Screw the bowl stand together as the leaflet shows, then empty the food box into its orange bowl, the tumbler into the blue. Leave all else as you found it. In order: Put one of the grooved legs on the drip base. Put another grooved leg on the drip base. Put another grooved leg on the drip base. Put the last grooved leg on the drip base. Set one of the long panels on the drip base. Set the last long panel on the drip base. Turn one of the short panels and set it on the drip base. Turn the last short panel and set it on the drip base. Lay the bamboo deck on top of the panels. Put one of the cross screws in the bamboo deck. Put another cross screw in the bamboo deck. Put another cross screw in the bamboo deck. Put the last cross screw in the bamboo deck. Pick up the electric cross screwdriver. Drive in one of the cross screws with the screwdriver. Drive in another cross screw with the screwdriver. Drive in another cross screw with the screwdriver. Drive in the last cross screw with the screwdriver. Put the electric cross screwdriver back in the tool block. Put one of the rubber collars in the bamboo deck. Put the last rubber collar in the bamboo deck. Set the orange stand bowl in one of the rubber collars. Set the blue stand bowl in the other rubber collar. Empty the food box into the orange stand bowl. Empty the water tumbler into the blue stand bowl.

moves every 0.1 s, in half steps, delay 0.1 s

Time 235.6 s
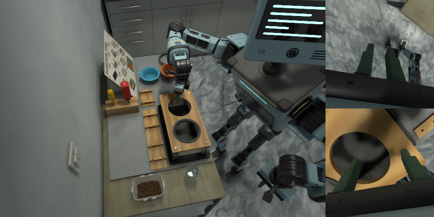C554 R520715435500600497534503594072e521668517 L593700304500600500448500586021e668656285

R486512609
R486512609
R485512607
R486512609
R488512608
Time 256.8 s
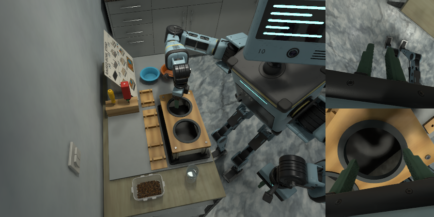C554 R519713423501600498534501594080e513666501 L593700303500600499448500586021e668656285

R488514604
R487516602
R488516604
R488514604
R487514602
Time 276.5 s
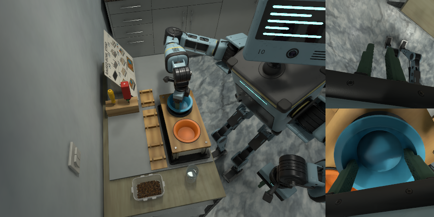C554 R520715417503600499533500594082e511667495 L593700304500600499448500586021e668656285

R500534500
R500524500
R500516500
R500514500
hold
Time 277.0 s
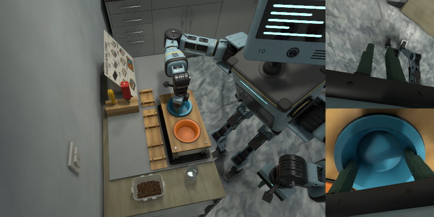C554 R520724417503600499533500594082e511670495 L593700304500600499448500586021e668655285

R500504500
hold
hold
hold
hold
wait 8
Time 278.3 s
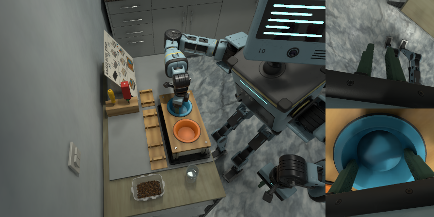C554 R520724417502600499534501594082e511670495 L593700304500600499448500586021e668655285

hold
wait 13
R500502500499500498490
R500502500499500498490
R500502500499500498490
R500500500500500500496
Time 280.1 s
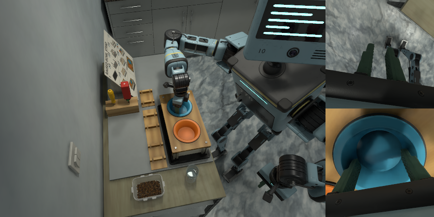C554 R520725417503600498534501594072e511670495 L593700304500600499448500586021e668655285

hold
hold
R500498500
R500482500
R498460501
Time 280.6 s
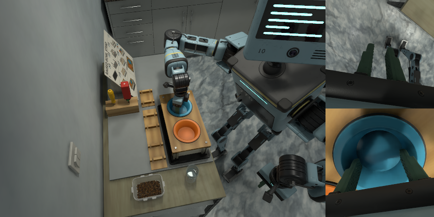C554 R520724417503600499534500594068e511670495 L593700304500600499448500586021e668655285

R496434506500494500500
R494416513500486500500
R488428526501478502500
R484454533501468502500e511484530
R482470538500464500500e514492533
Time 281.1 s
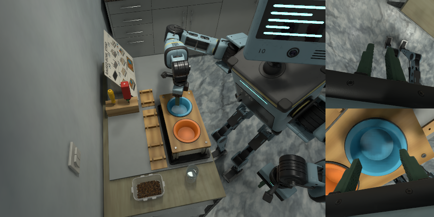C554 R518707421502600498522501598068e512664497 L593700303500600499448500586021e668655285

R480474539500464500500e514494533
R480476539500464500500
R482474538501464502500
R481472536501462502500
R482474538500462500500
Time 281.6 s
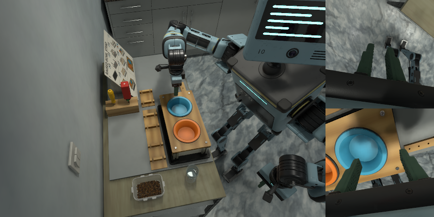C554 R513700431501600498487502599068e516663507 L593699304500600499448500586021e668656285

R480474539500464500500
R481476536501464502500
R481486536501466502500
R482498534500468500500
R489516523502478499500
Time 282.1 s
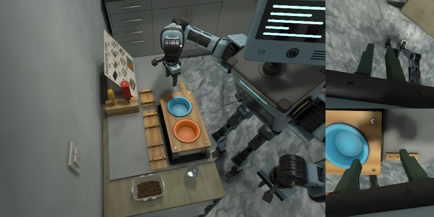C554 R507694442501600498452502588068e520665515 L593700304500600499448500586021e668656285

R495532510502490499500
R499526503
R500510500
hold
hold
B500500499
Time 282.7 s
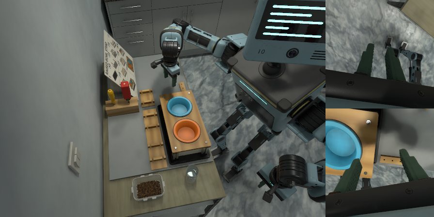C554 R507699443501600499448501586068e521667517 L593700304500600499448500586021e668656285

B496498490
B489495473
B483493458
B480492452
B482493458
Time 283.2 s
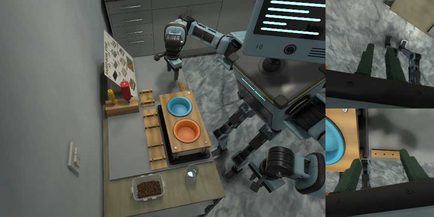C554 R513699463501600499458501591068e535667534 L584699315500600499458500591021e656656288

B489496474
hold
hold
hold
hold
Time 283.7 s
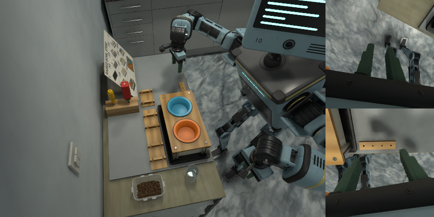C554 R517699470501600499462501593068e542667541 L580700319500600499462500593021e652656290

hold
hold
hold
L481502500499502504500
L459504504496502508500
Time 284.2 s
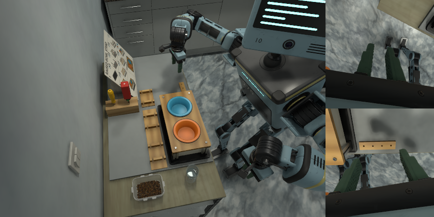C554 R517699470501600499462501593068e542667541 L579700319498600499463500593021e651655290

L432512507494504513500
L412522508492506518513
L400528510493506522500e440488511
L395528510491506522500
L397526509491506522500
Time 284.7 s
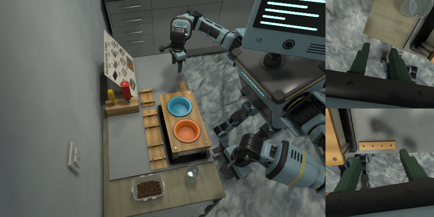C554 R517699470501600499462501593068e542667541 L559705322485599495466500594034e640653291

L395528510491508522500
L395528510492508524500
L393526510492506524500e436502523
L393526510491506522500
L395526510489508523500
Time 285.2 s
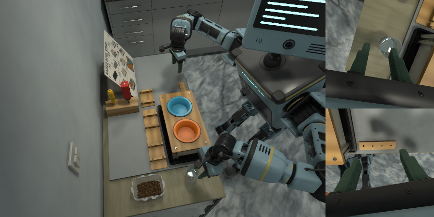C554 R517699470501600499462501593068e542667541 L528713326463592489473501596034e618654298

L395528510490508525500
L395526510492506524500
L393524510491506522500e435520538
L393524510491508522500e436522540
Re500500500 L393524510490508525500e439530543
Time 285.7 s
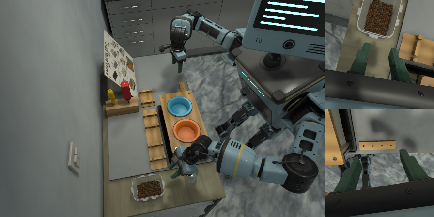C554 R517699471501600499462501593068e542667541 L500720329445582485479504598034e601660307

L399528508491506522500e443540544
L408534509492506520500e447540547
L426544507493506517500
L453544504494504513500
L479538501
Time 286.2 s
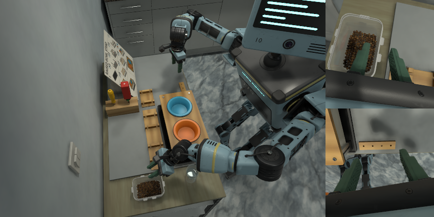C554 R517699471501600499462501593068e542666541 L479729332432572484483506598034e589669317

L496522499
hold
hold
hold
L487514498
L474528499
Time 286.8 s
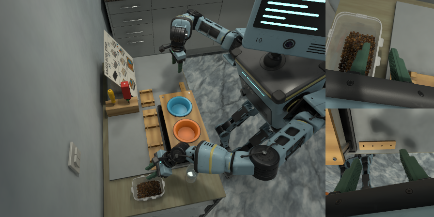C554 R517699471501600499462501593068e542666541 L478733332431570483483507598034e587674320

L467536497
L465534491501500502500
L469532490
L474528492
L484516497
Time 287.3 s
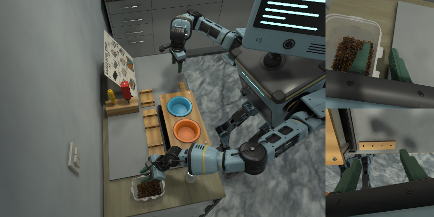C554 R517699471501600499462501593068e542667541 L470741331431570484483506598034e582682327

hold
hold
L500498500500500500465
L500500500
hold
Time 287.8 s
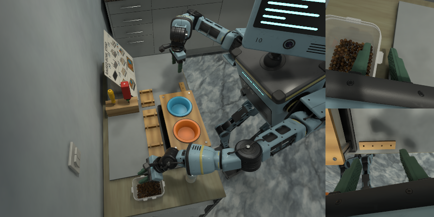C554 R517699470501600499462501593068e542666541 L468743330431570484483506598025e580684330

hold
L500498500
L500480500
L500454500
L502426499e505452485
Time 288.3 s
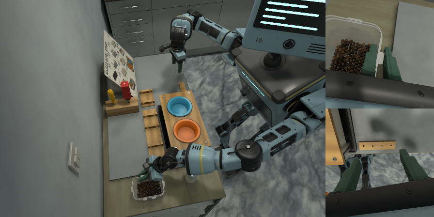C554 R517699470501600499462501593068e542667541 L468742330431570484483506598012e580683330

L506408504e507442483
L512400517501500497500e513434483
L523406530505500496500e516440479
L538418548509502495500e525440474
L550436563510502492500e526442478
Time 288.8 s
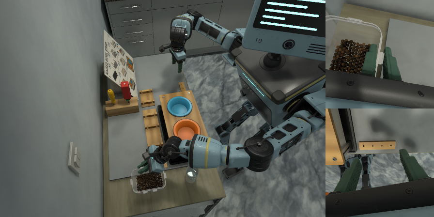C554 R517699471501600499462501593068e542667541 L471719334432571485483505598012e583668325

L558454575509500490500
L563466582511500490500
L564472585514500491500
L567472587514500491500
L566474585513500489500e513466500
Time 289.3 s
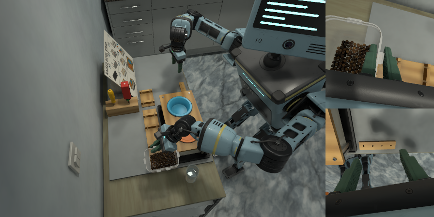C554 R517699471501600499462501593068e542667541 L487706353437577493484496599012e590656320

L564474585513500489500e508466506
L564474585514502491500e506470506
L565472587514502491500
L566472585514500491500
L566472585513500489500
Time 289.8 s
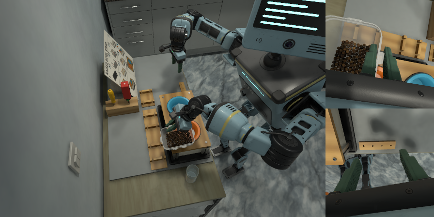C554 R517699471501600499462501593068e542666541 L505698375444583502483486598012e593648320

L567472587513500489500e498472520
L564472585512500492500e499470522
L565472587512502492500e497470527
L564476583514502491500
L558496575512500492500
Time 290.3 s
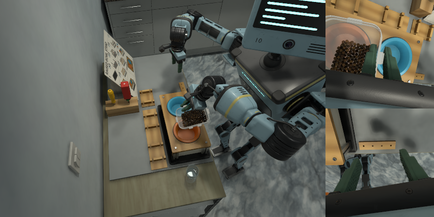C554 R517699471501600499462501593068e542667541 L523691397451586512482477596012e592641325

L547520562510500492500
L526534537
L508536512
L502524499
hold
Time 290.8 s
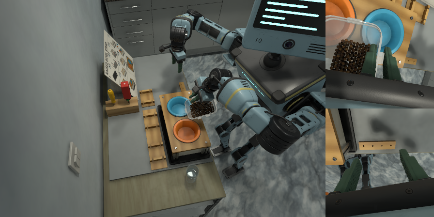C554 R517699471501600499462501593068e542667541 L534696410456588518481471594012e589642329

L500500500
hold
hold
hold
L499498498506500494500
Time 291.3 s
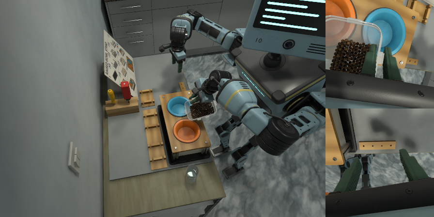C554 R517699471501600499462501593068e542667541 L534697410456588518481471594012e589642329

L499496496513500489500
L495494491522500484500e506524475
L494494489527500480500e508528469
L494494489530500477500e504538471
L492494490532500476500
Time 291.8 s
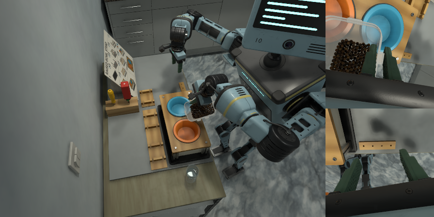C554 R517699471501600499462501593068e542667541 L533696409466589530477461589012e590647324

L491496486532500476500
L490498484532500478500
L490500482532500478500
L488502483531500479500
L488502485527500482500
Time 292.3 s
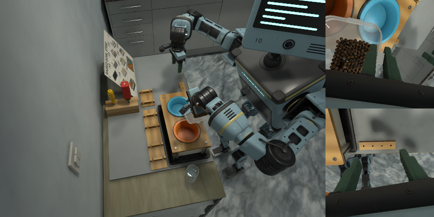C554 R517699470501600499462501593068e542667541 L530694405485582556466443575012e591661317

L492504488522500484500
L492504488519500487500
L492504490517500488500
L492502490517500488500
L494502489515500488500
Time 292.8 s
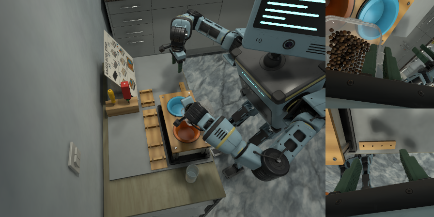C554 R517699471501600499462501593068e542667541 L527695402496570572457434562012e590671315

L494502489516500490500
L492500490516500490500
L492498488515500488500
L492494488517500488500
L493496487517500488500
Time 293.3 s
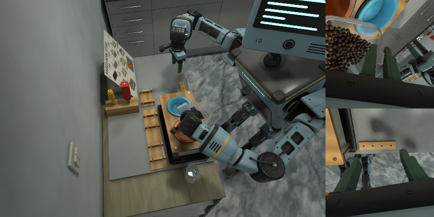C554 R517699471501600499462501593068e542667541 L525695398504557582449431551012e590679316

L492496490516500490500
L492496488516500490500e499510503
L492496488515500488500
L491498486515500488500
L492498488517500488500
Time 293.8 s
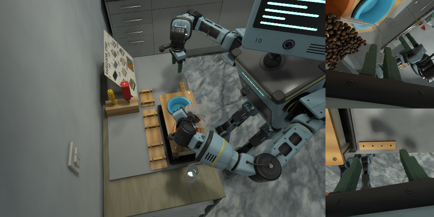C554 R517699471501600499462501593068e542667541 L523694395509544589442430541012e589683317

L492498488517500488500e496532512
L492498488516500490500e495536515
L492500488516500490500e495536515
L492500488517500488500e495534517
L492500488517500488500e493528517
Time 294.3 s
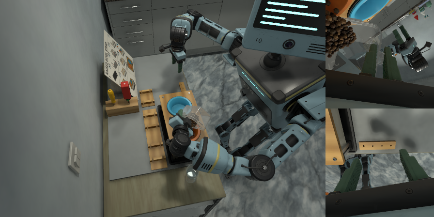C554 R517699471501600499462501593068e542667541 L520693392513531594435430531012e588689320

L492500488516500490500e495526517
L492502488516500490500e494528519
L492504488517500488500e494526519
L492502488517500488500e494522519
L492504490515500488500e493524522
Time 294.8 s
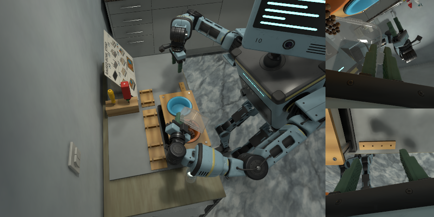C554 R517699471501600499462501593068e542667541 L518694388515515598428434521012e586697325

L492504490514500491500
L495502491512500492500
L498500494507500495500
L499500498
hold
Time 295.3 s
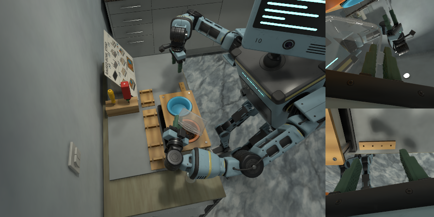C554 R517699471501600499462501593068e542667541 L516694386516502599423438514012e585701329

hold
hold
hold
hold
hold
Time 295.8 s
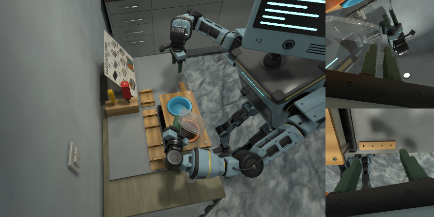C554 R517699471501600499462501593068e542667541 L516694386516502599423438514012e585701329

hold
hold
L504500505495500504500
L507498513486500509500
L510496518478500514500
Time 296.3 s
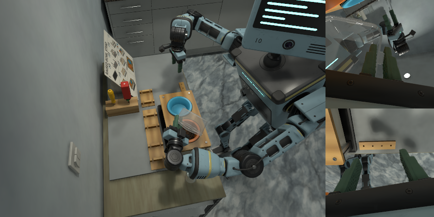C554 R517699470501600499462501593068e542667541 L517694387516505599424437516012e585700328

L514494521473500518500
L516496522471500519500
L517498524469500521500
L517500524468500522500
L517502524468500522500
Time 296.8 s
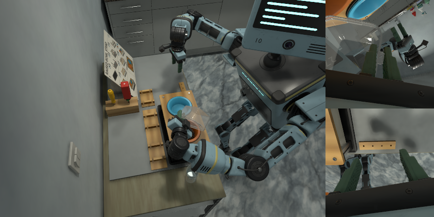C554 R517699470501600499462501593068e542667541 L521694393512533594437430533012e587694322

L517502524469500521500
L517504524469500521500
L516504522469500520500e505464485
L516502522469500520500
L516500522468500522500
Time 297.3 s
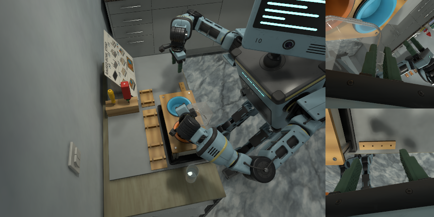C554 R517699470501600499462501593068e542667541 L525695398503558581450431551012e588688319

L514498521468500522500
L513496519469500521500
L513488519471500519500
L509454514478500514500
L504422505484500510500
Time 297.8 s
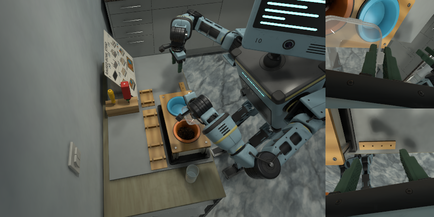C554 R517699470501600499462501593068e542667541 L529694404489578562463439570012e588677318

L485420482484500510500e496432514
L465444455483500512500
L448490431480500516500
L437534418474498518500
L434552415473498518500
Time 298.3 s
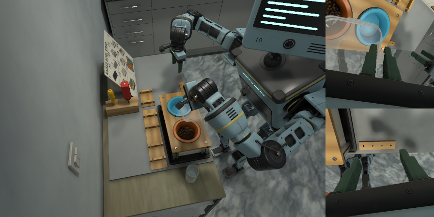C554 R517699471501600499462501593068e542667541 L521681394477586546471449581012e587665321

L434554415471500519500
L434554415471500521500e504510492
L434554417471500521500e506510492
L436554415471498519500e504510494
L436552417473498518500
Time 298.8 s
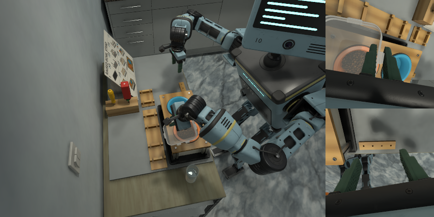C554 R517699471501600499462501593068e542667541 L505694374462589525478465591012e588667319

L434550415473500520500
L434552417471500521500
L434552417471498521500
L434550417471500521500e489520510
L434550417471500519500e488520515
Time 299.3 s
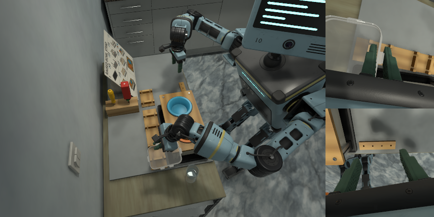C554 R517699470501600499462501593068e542667541 L485709350445583501482487597012e586673320

L435552419473500520500e485528518
L443564429476500517500e487538522
L451576441478500516500e485544524
L468588463485500512500
L483594481492500507500
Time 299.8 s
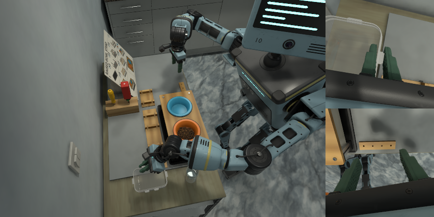C554 R517699470501600499462501593068e542667541 L470724332433573485482504598012e583681325

L493578492
L497556499
L501534502
L501524504
hold
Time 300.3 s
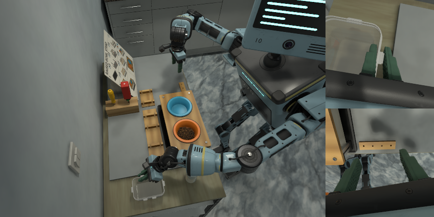C554 R517699470501600499462501593068e542667541 L468742330431570482482507598012e582691329

L500504500
hold
hold
L500504500500500500523
hold
hold
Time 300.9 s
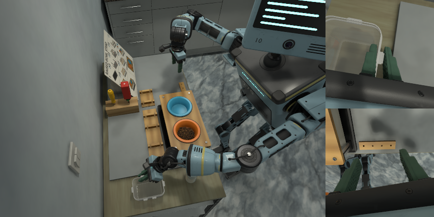C554 R517699471501600499462501593068e542667541 L468743330431570482482507598025e582692330

hold
L508490504
L520478508
L537460508e527470450
L553446513
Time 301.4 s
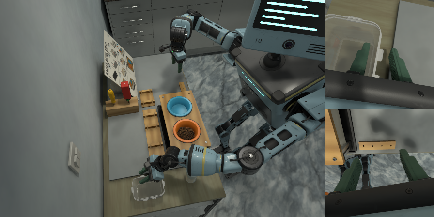C554 R517699471501600499462501593068e542667541 L470741331431570482482507598035e583691327

L569438516
L580444516502500499500
L589454513503500501500
L596470508503500503500e569482437
L601482504505500502540e576486439
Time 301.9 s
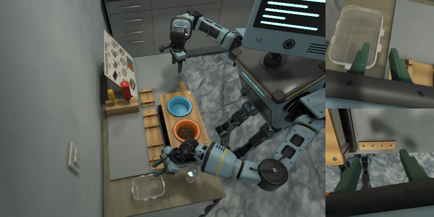C554 R517699471501600499462501593068e542666541 L491726334430569483482506598035e601682306

L601484504505502502540e575494448
L603486504504502501540e577494454
L601484504503500503531e579494459
L603486504503500503500e582496462
L601486504505502502500e582496469
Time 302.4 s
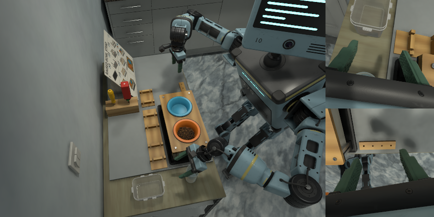C554 R517699471501600499462501593068e542667541 L519721335427567485482502598084e622680293

L599494503e582498473
L591504504503500501500e577502479
L569520503503500501500
L534532501
L511532500
